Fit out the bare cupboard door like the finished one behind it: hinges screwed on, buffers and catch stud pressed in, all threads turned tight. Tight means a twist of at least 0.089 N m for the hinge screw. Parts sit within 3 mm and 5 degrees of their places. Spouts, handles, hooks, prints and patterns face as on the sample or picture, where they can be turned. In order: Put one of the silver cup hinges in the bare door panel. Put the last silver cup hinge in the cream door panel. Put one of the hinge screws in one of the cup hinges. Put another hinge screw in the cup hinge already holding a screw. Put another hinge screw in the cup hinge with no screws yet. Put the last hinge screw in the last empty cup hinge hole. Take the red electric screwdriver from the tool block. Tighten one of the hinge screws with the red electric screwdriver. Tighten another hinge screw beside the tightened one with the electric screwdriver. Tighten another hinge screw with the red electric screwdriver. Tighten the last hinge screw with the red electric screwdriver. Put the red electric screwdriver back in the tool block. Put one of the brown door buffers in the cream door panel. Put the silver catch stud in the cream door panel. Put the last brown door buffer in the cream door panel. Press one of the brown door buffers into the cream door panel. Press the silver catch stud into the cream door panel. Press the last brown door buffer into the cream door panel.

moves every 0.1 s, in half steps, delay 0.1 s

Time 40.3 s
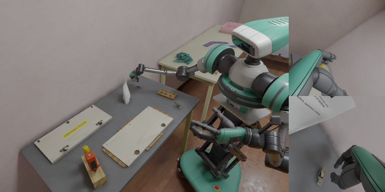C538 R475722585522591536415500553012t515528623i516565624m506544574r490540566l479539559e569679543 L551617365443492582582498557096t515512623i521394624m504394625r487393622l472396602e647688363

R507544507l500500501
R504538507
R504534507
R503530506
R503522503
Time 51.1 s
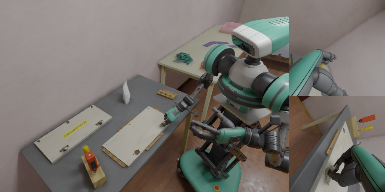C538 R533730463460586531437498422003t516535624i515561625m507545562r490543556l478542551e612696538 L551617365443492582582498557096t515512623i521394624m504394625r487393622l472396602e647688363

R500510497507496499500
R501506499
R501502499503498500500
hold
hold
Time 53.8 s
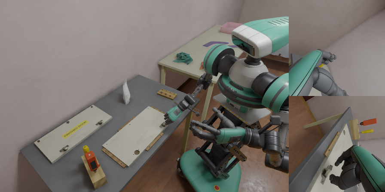C538 R535723461459585533439502421013t516527624i515568625m506543574r490540566l478539560e610697536 L551617365443492582582498557096t515512623i521394624m504394625r487393622l472396602e647688363

R493440507
R491456508e477500499
R494476506
hold
hold
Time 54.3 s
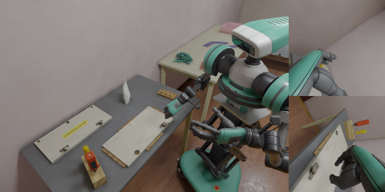C538 R533712463459585533439502421013t516527624i515568625m506543574r490540566l478539560e605697535 L551618365443492582582498557096t515512623i521394624m504394625r487393622l472396602e647688363

hold
B502501499
B506506496
B513512491
B521519486
B528524482
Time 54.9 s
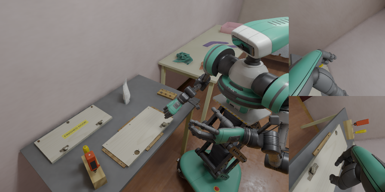C538 R532712461460585534438501422013t516527624i515568625m506543574r490540566l478539560e605697530 L548617363444493583583499556096t515512623i521394624m504394625r487393622l472396602e642688357

B533529479
B538533476
B542537473
R499500499 B544539471
B545539471
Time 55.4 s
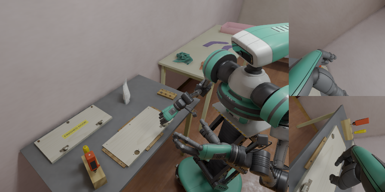C538 R523712446463585537431502427013t516527624i515568625m506543574r490540566l478539560e601697508 L530617347452492587588498548096t515512623i521394624m504394625r487393622l472396602e623688332

B546539471
B545539471
B542537472
B538534475
B534530478
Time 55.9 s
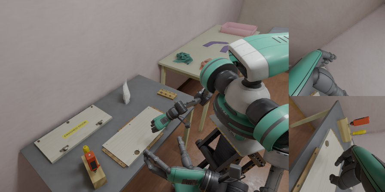C538 R509712430467585541424502435013t516527624i515568625m506543574r490540566l478539560e594697484 L506618330461492592592498539096t515512623i521394624m504394625r487393622l472396602e598688307

B529525481
B522519485
B515513490
B508507495
hold
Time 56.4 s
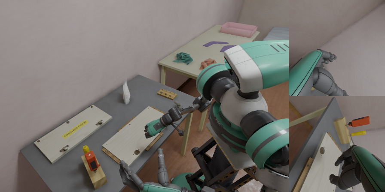C538 R502712422470585543421502439013t516527624i515568625m506543574r490540566l478539560e590697474 L493618323466492594594498534096t515512623i521394624m504394625r487393622l472396602e586688296

hold
hold
hold
hold
R499484499t500497500i500502500
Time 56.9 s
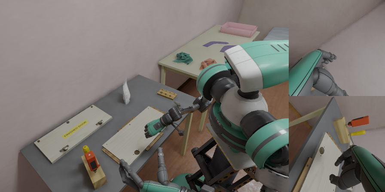C538 R502712423469585543421502439013t516527624i515568625m506543574r490540566l478539560e590697474 L494617323466492594594498534096t515512623i521394624m504394625r487393622l472396602e586688296

R500468503500504500500
R501464516499514501500
R502472531499524501500
R503482550499532501500
R503490564499538501500
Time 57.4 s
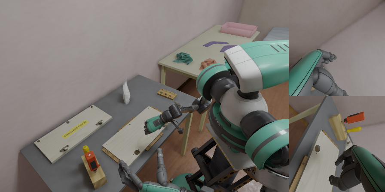C538 R502705427474585546414501449017t515524624i515569625m506543574r490540566l478539560e589698471 L493617323466492594594498534096t515512623i521394624m504394625r487393622l472396602e586688296

R502496575499540501500
R504500579499540501500
R506502579499540501500
R509502577499540501500
R514502575499540501500
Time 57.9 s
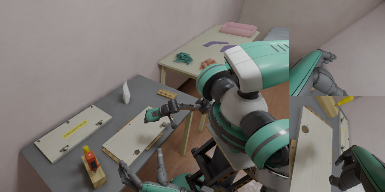C538 R504705447491586550402499483017t515524624i515569625m506543574r490540566l478539560e596698470 L493617323466492594594498534096t515512623i521394624m504394625r487393622l472396602e586688296

R516502575499540501500
R521502574499540501500
R522502573499540501500
R524504571499540501500
R525506570500540500500
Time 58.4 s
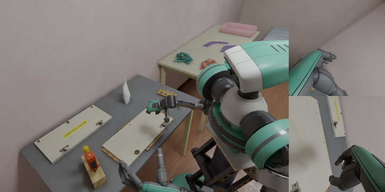C538 R510706466507587548402498519017t515524624i515569625m506543574r490540566l478539560e601698468 L493617323466492594594498534096t515512623i521394624m504394625r487393622l472396602e586688296

R529506569500540500500
R531506567499540501500e514498495
R535506566499540501500e514498495
R536506565499538501500
R539508565499538501500e511500497
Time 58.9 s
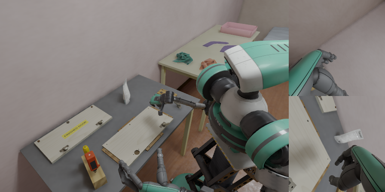C538 R518707484523588541415498552017t515524624i515569625m506543574r490540566l478539560e605698465 L493617323466492594594498534096t515512623i521394624m504394625r487393622l472396602e586688296

R541510563499540501500e512492516
R544508563500540500500e511492514
R546508561500540500500e510496499
R551512559499540501500e510502488
R552510558499540501500e509502486
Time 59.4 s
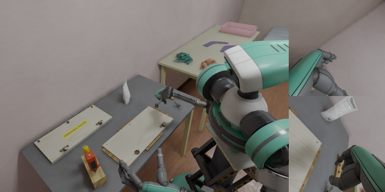C538 R530710500535589529439498579017t515524624i515569625m506543574r490540566l478539560e608697465 L493617323466492594594498534096t515512623i521394624m504394625r487393622l472396602e586688296

R554510557499538501500
R555510555499538501500
R559514554499540501500
R558516552499540501500
R553520544497538500500
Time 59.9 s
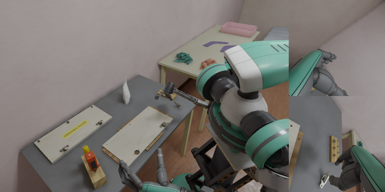C538 R545713514541590514471499596017t515524624i515569625m506543574r490540566l478539560e609698461 L493617323466492594594498534096t515512623i521394624m504394625r487393622l472396602e586688296

R546524537499534499500
R531526523500526500500
R517524512500518500500
R506514503
hold
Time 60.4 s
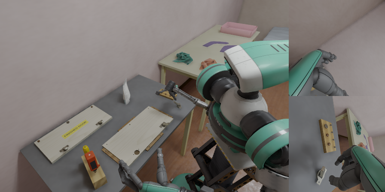C538 R554719520543590502495501600017t515524624i515569625m506543574r490540566l478539560e608699459 L493617323466492594594498534096t515512623i521394624m504394625r487393622l472396602e586688296

hold
R500500500
R500502500
R503514500e508498500
R506528500e513498496
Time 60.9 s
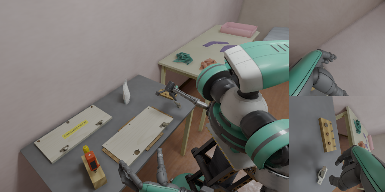C538 R554721520543590502495500600017t515524624i515569625m506543574r490540566l478539560e608699459 L493617323466492594594498534096t515512623i521394624m504394625r487393622l472396602e586688296

R510536502500502500500e514498489
R508536503
R507534502
R506530500
R507528499
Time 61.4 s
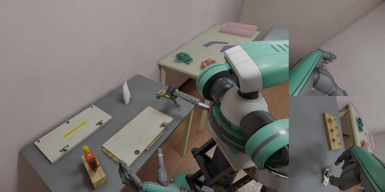C538 R556730520543590502496500600017t515524624i515569625m506543574r490540566l478539560e611698456 L493617323466492594594498534096t515512623i521394624m504394625r487393622l472396602e586688296

R507526499
R503516500
hold
hold
R500498500
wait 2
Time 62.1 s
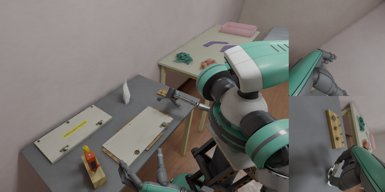C538 R557733520543590502496500600017t515524624i515569625m506543574r490540566l478539560e612698455 L493617323466492594594498534096t515512623i521394624m504394625r487393622l472396602e586688296

hold
R501498501
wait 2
R500500500
hold
Rt500505500i500496500
hold
Ri500496500
Rt500504500i500496500
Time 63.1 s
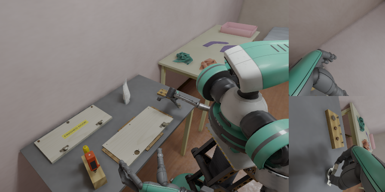C538 R557733520543590502496500600011t516529624i516566625m506543574r490540566l478539560e612698455 L493617323466492594594498534096t515512623i521394624m504394625r487393622l472396602e586688296

Rt500504500i500496500
Ri500495500
Rt499504500i500495500
Rt499504500i500495500
Rt500501500i500498500
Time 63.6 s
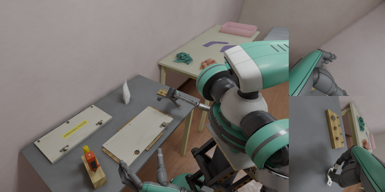C538 R557733520543590502496500600004t515532625i515561626m506543574r490540566l478539560e612698455 L493617323466492594594498534096t515512623i521394624m504394625r487393622l472396602e586688296

Rt501505498i501495498m500500499r500500499l501500499
Rt502509497i502491497m500500497r500500497l501500497
Rt502511496i502489496
Rt501511497m500500497r500500497
Ri501489496m500500497r500500497l501500497
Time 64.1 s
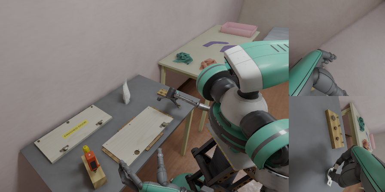C538 R557733520543590502496500600003t516533624i516560625m506544571r490540563l479539557e612698455 L493617323466492594594498534096t515512623i521394624m504394625r487393622l472396602e586688296

Rm500500497
Rm500500497r500500497
Rm500500497r500500497l500500498
R500490500
R500474500t501511497m500500497r499501497l500500498
R497464497500496500500
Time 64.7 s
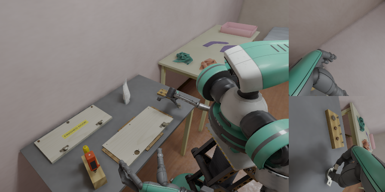C538 R557732520543590502495500600003t516533624i516559625m506544566r491540559l479539553e612698455 L493617323466492594594498534096t515512623i521394624m504394625r487393622l472396602e586688296

R492460491500488500500
R481464480501476499500i502490497m500501498r500501499l500501499
R467470465501468499500
R453478453500462500500e517492509
R443484446501460501500r500502499l500501499e518486530
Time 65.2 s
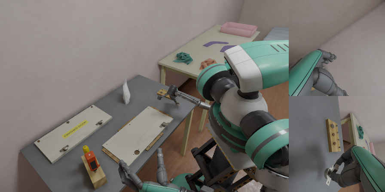C538 R552723515542590510477500597004t516533624i516560625m506545563r490541557l479540552e615697457 L493617323466492594594498534096t515512623i521394624m504394625r487393622l472396602e586688296

R442490442500460500500e518480551
R442492439500462500500e507482548
R444494438500462500500
R444494438500460500500
R445494436500460500500
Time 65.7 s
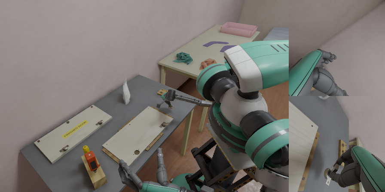C538 R536721500536590525444499583004t516534624i516560625m506545563r490543556l478541551e616694466 L493617323466492594594498534096t515512623i521394624m504394625r487393622l472396602e586688296

R445494436500460500500
R448494436500462500500
R449494435500462500500e478500521
R451496434500460500500e477500522
R454496434500460500500e477502519
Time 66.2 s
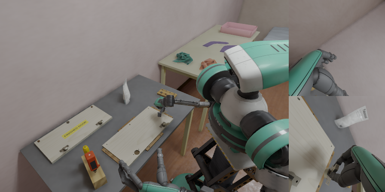C538 R522719484525589537419499558004t516534624i516560625m506545563r490543556l478541551e610694471 L493617323466492594594498534096t515512623i521394624m504394625r487393622l472396602e586688296

R455496432500460500500
R457496431500460500500
R458498432500462500500
R459498431500462500500
R461498430499460501500
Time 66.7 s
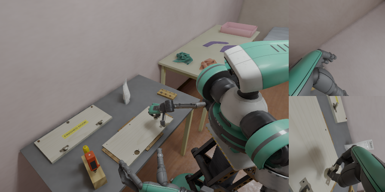C538 R510719467511589544404499526004t516534624i516560625m506545563r490543556l478541551e603695473 L493617323466492594594498534096t515512623i521394624m504394625r487393622l472396602e586688296

R464498430500460500500
R465498428500460500500
R465498428500460500500
R467500427499460499500
R469500424499460499500
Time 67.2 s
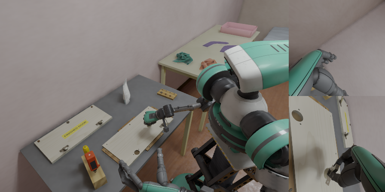C538 R500719448495589546400499490004t516534624i516560625m506545563r490543556l478541551e593697474 L493617323466492594594498534096t515512623i521394624m504394625r487393622l472396602e586688296

R472502424500462500500
R474502426500462500500
R475502424499460501500e460500502
R477502423499460501500e459498500
R478504422500460500500
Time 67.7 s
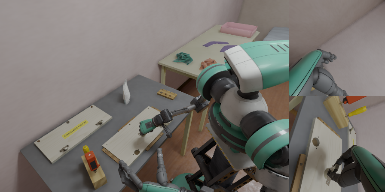C538 R492719428479589542410500456004t516534624i516560625m506545563r490543556l478541551e583697474 L493618323466492594594498534096t515512623i521394624m504394625r487393622l472396602e586688296

R479504423500460500500
R484510427499460499500
R486518439499462499500
R490522454500468500500
R495524474499478501500
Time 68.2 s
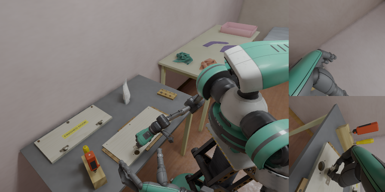C538 R487723409467588533431501428004t516534624i516560625m506545563r490543556l478541551e574697472 L493618323466492594594498534096t515512623i521394624m504394625r487393622l472396602e586688296

R499520490497488500500
hold
hold
hold
R503506500501500504500
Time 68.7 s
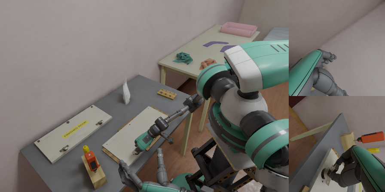C538 R487726407465589530436500423004t516534624i516560625m506545563r490543556l478541551e574696473 L493617323466492594594498534096t515512623i521394624m504394625r487393622l472396602e586688296

R503514500503498506500
R501516501
R499510501501500501500
R499508501
R500508500
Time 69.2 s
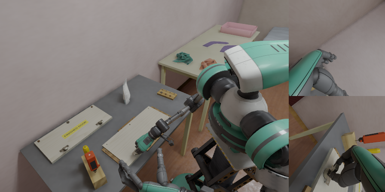C538 R487729407462587531437500423004t516534624i516560625m506545563r490543556l478541551e575697473 L493617323466492594594498534096t515512623i521394624m504394625r487393622l472396602e586688296

hold
hold
R500500500
hold
hold
R501502499
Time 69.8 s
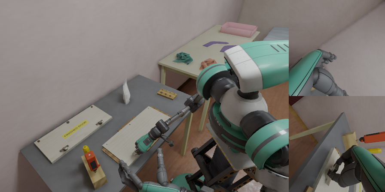C538 R487730407462587531437500423004t516534624i516560625m506545563r490543556l478541551e576697473 L493617323466492594594498534096t515512623i521394624m504394625r487393622l472396602e586688296

R501506499501500501500
R501510499
R501510499t502511497l500501500
hold
R501502501
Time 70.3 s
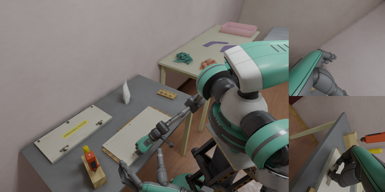C538 R487732407462587531437500423003t516534624i516560625m506545563r490543556l478542551e576697473 L493617323466492594594498534096t515512623i521394624m504394625r487393622l472396602e586688296

hold
hold
Rt501508498i501492498
Rt500503499i500497499
Rt500499500i500501500
Rt500499500i500501500
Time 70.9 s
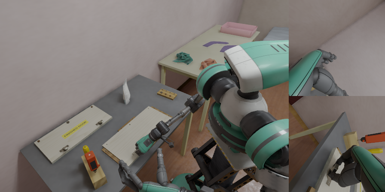C538 R487732407462587531437500423005t516533624i516561626m506545563r490543556l478542551e576697473 L493617323466492594594498534096t515512623i521394624m504394625r487393622l472396602e586688296

Rt500498500i500502500
Rt500498500i500502500
R500500500t500494500i500505500m500500502r500499501l500499501
Ri499505500m500501504r500499502
Rt499496500m500500505r500498506l500499504
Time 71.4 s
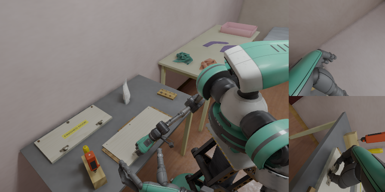C538 R487732407462587531437500423013t516528624i516566626m506545565r490542557l478541551e576697473 L493617323466492594594498534096t515512623i521394624m504394625r487393622l472396602e586688296

Rm500500505r500499504l501498506
Rm500497505r500497504
Rm500498504r500498503l500500503
Rm500499504r500499503l500500502
Rr500500502
Rr500500502
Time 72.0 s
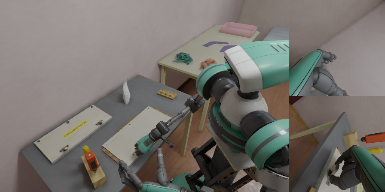C538 R487732407462587531437500423014t515526624i515568626m507543573r490539564l478540558e576697473 L493617323466492594594498534096t515512623i521394624m504394625r487393622l472396602e586688296

Rm500501501l501500501
Rt500496501i500505501
Rt499485502i499518502r500501501
Rt500472501i500530500
Rt500468498i500531497
Rt501476497i501520496
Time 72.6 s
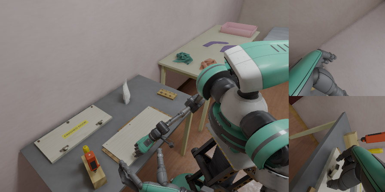C538 R487732407462587531437500423054t515501626i515597626m507544574r490540566l479540559e576697473 L493617323466492594594498534096t515512623i521394624m504394625r487393622l472396602e586688296

Rt500487497l500499500
hold
hold
R503484497t500503501i500497501
R507468496t500509501i500492501
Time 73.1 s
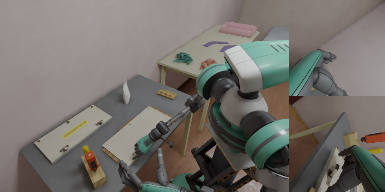C538 R487731407462587531437500423071t515488623i515605624m507544574r490540566l479539559e576697473 L493618323466492594594498534096t515512623i521394624m504394625r487393622l472396602e586688296

R510458502499506501500t500511501i500489501
R511458517497514500500t500512500i500488499
R509466550496524501500t500509497i499487491
R509474582493532501500t500510491i500486484
R507486603493534501500t501513483i501488484
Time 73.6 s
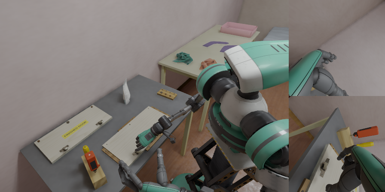C538 R490722416466588534426497433042t515506622i515583617m507544574r490540566l479539559e581696476 L493618323466492594594498534096t515512623i521394624m504394625r487393622l472396602e586688296

R506492610493534501500i502490491
R505498613494534503500t501510490i502490497
R507498612494534503500t500510497i501489500
R510500612494532503500t501510499i500495500
R511500611493532501500t501510500i500495500
